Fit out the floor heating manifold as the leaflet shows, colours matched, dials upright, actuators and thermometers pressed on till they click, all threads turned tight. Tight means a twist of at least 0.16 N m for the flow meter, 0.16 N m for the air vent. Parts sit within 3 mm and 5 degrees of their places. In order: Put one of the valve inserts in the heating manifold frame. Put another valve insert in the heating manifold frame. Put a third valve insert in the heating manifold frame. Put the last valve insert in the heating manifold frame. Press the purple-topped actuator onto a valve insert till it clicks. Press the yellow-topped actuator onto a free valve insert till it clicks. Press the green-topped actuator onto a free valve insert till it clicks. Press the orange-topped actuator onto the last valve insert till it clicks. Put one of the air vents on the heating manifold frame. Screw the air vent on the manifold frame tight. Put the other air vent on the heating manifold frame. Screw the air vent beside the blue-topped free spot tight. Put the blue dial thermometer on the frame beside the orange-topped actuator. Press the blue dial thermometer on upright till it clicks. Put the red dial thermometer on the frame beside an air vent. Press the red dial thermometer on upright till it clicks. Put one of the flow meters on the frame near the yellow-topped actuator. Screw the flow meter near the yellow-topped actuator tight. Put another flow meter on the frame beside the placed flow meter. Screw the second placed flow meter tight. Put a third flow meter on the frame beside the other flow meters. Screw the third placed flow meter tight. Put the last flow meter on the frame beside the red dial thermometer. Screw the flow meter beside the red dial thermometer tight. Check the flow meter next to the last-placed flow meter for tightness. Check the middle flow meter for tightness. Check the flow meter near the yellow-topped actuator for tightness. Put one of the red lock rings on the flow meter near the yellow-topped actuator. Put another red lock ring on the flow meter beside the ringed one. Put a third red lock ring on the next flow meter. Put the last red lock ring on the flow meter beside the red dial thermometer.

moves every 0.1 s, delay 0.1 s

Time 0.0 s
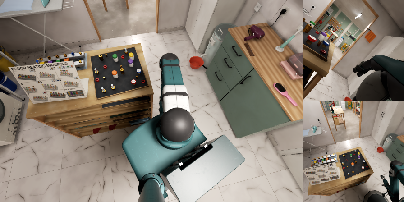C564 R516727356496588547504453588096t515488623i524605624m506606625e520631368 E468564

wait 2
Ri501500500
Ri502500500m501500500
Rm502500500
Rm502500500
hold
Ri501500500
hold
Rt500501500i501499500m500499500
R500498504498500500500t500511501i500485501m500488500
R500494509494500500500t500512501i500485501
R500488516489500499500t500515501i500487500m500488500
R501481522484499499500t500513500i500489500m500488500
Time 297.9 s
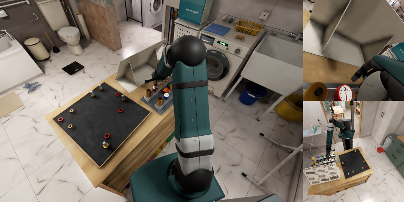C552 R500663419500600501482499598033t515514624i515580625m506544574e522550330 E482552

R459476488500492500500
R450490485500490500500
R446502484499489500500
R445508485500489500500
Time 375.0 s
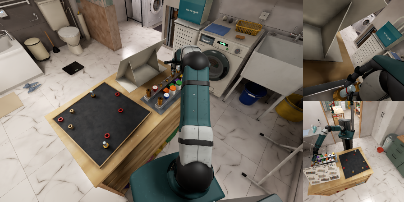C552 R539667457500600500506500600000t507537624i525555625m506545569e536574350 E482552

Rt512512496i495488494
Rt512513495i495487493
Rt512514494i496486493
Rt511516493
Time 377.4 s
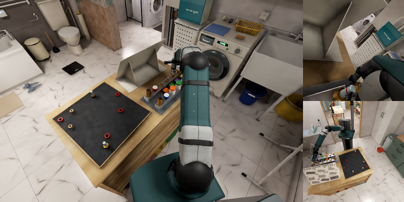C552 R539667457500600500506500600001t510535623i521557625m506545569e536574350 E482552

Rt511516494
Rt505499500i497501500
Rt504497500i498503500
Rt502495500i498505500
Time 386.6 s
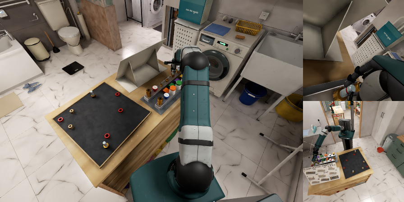C552 R539668457500600500506500600000t507537624i526554625m506545569e536574350 E482552

Rt512511496i494488494
Rt512512495i494487493
Rt513513495
Rt512515494
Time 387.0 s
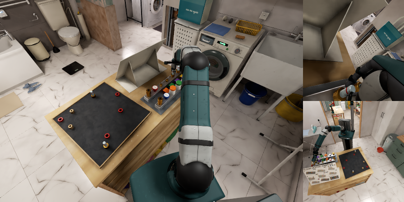C552 R539668457500600500506500600001t510534624i520557625m506545569e536574350 E482552

Ri498484493
Rt509517493
Rt504499500i497500500
Rt503497500i500502500
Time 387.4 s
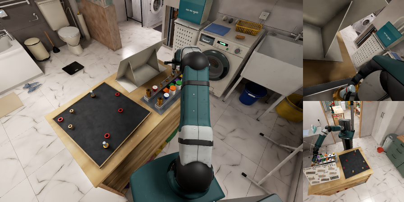C552 R539668457500600500506500600003t515534624i516559625m506545569e536574350 E482552

Rt502495500i500504500
Rt500496499i501503499
Rt494498500i506501500
Rt489502500i510498500
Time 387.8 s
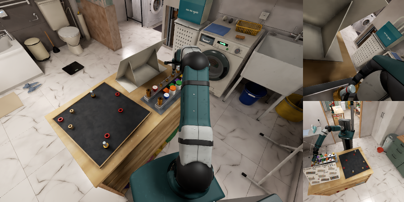C552 R539668457500600500506500600010t516529623i517563625m506545569e536574350 E482552

R500500500t487505500i512495500
Rt491507500i507494500
Rt500510499i500491498
Rt508514498i494486496
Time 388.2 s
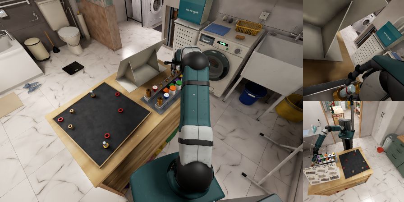C552 R539668457500600500506500600000t504535623i528556625m506545569e536574350 E482552

Rt512515497i493484494
Rt513509498i495488496
Ri495489495
Rt513510496i495488494
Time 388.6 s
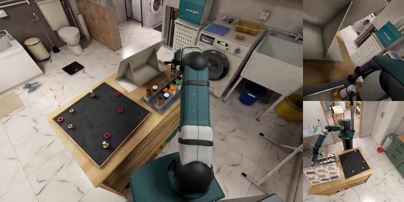C552 R539668457500600500506500600000t507538624i526554625m506545569e536574350 E482552

Rt513511496
Rt513513495i496486493
Ri496486493
Rt512515494i496485493
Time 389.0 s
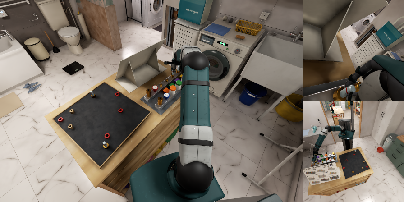C552 R539668457500600500506500600000t510535624i523557625m506545569e536574350 E482552

hold
hold
Rt504498500i497501500
Rt503495500i498504500
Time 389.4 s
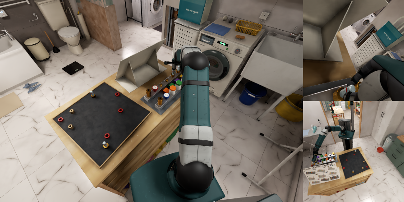C552 R539668457500600500506500600003t515534624i518559625m506545569e536574350 E482552

Rt502495500i498504500
Rt497497500i503502500
Rt491500500i508500500
Rt487504500i512496500
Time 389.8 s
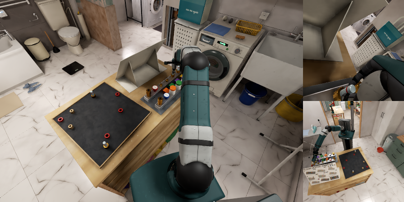C552 R539668457500600500506500600009t514529624i519562625m506545569e536574350 E482552

Rt488506500i510495500
Rt497508499i504492499
Rt506512498i496488496
Rt512515496i493484494
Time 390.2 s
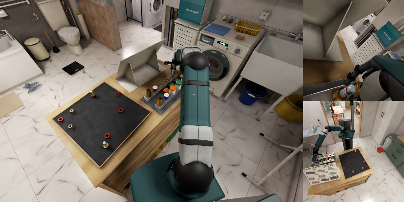C552 R539668457500600500506500600000t504536624i528556625m506545569e536574350 E482552

Rt513510498i494488495
R500500500
Rt512510497
Rt512511496i495488494
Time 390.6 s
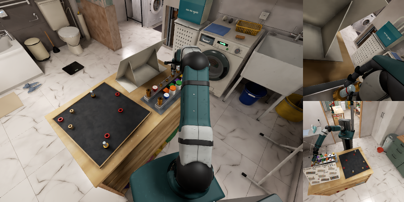C552 R539668457500600500506500600000t508537624i525555625m506545569e536574350 E482552

Rt513512495i495487494
Rt513513495i495486494
Rt512514494
Rt512516494i497485493
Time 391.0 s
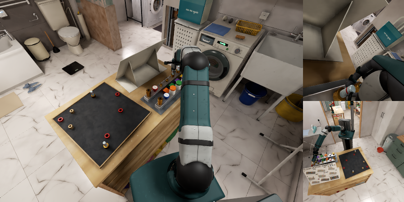C552 R539668457500600500506500600001t510535623i521557625m506545569e536574350 E482552

Ri498484493
Rt506499500i496501500
Rt504496500i497503500
Rt502495500i498504500
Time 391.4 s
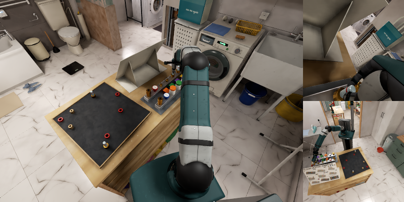C552 R539668457500600500506500600004t516533624i516560626m506545569e536574350 E482552

Rt499496500i501503499
Rt493499500i506501500
Rt488503500i511498500
Rt488506500i512495500
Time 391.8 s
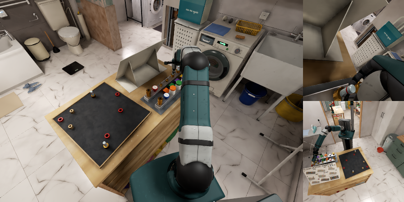C552 R539668457500600500506500600009t511530624i521562625m506545569e536574350 E482552

Rt494507499i507493499
Rt502510499i499490498
Rt510514497i494485495
Rt512515497i493484494
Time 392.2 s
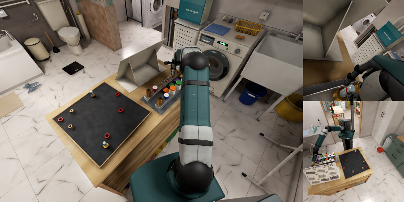C552 R539668457500600500506500600000t506537623i527555624m506545569e536574350 E482552

Rt513509498i495489496
Ri494489495
Rt512510496i494488494
Rt512512496
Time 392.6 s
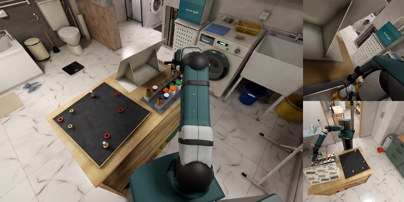C552 R539668457500600500506500600000t508536624i524555625m506545569e536574350 E482552

Rt512514495i496487494
Rt512515494i496486493
hold
Ri498484493
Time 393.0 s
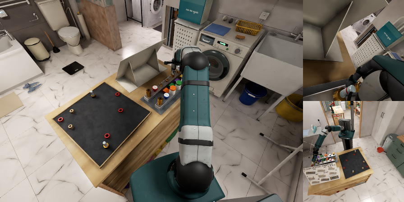C552 R539668457500600500506500600002t511534624i520558625m506545569e536574350 E482552

Rt509517494
Rt504498500i498502500
Rt503495500i499505500
Rt501495500
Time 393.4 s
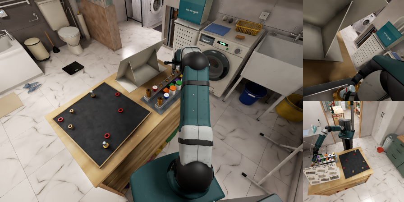C552 R539668457500600500506500600005t516533624i516560625m506545569e536575350 E482552

Rt495497500i504502500
Rt490501500i509499500
Rt487504500i512495500
Rt491506500i509494500
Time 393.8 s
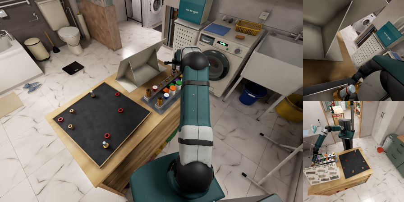C552 R539668457500600500506500600009t511530624i522562625m506545569e536574350 E482552

Rt498509499i502491498
Rt507513498i495487496
Rt512516496i493484494
Rt513509498i494488496
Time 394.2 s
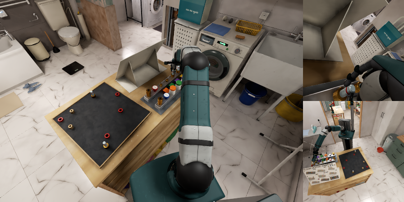C552 R539668457500600500506500600000t506538623i526554624m506545569e536574350 E482552

Rt513509498
Rt512510497i494489495
R500501500t512512496
Rt512513495i496487494
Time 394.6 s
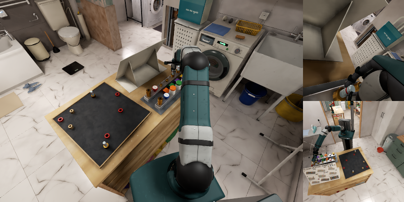C552 R539668457500600500506500600000t509535624i523556625m506545569e536574350 E482552

Rt512515494i497486493
Ri497485493
Rt510516493
hold
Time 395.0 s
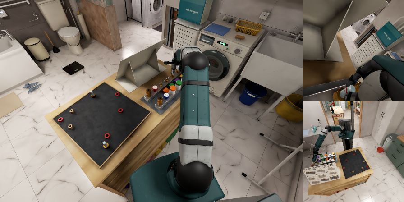C552 R539668457500600500506500600002t512534624i519558625m506545569e536575350 E482552

Rt504499500i497501500
Rt503496500i497504500
Rt502495500i498505500
Rt498496500i502503500
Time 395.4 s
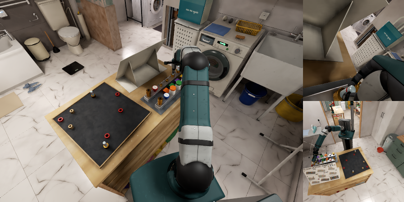C552 R539668457500600500506500600008t517531624i515562625m506545569e536575350 E482552

R501500500t492499500i508500500
Rt487503500i511497500
Rt488506500i511495500
Rt495508500i505493499
